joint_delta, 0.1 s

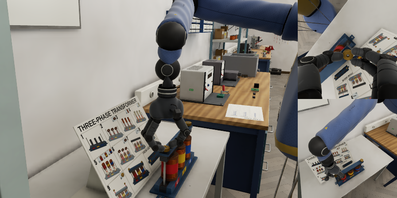R joints 102 -3 -104 116 -71 5 157, 477 216 168, -1 1 -100, 63 78 0, 19, tips 0 -22 158, 15 19 160, -15 20 160. Torso joints 794. Base. Camera 64 910 551, 55 -79 -26, -82 -57 1

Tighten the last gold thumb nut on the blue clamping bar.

R501496497499498500493499t500499500i500501500m500500500 B500500500
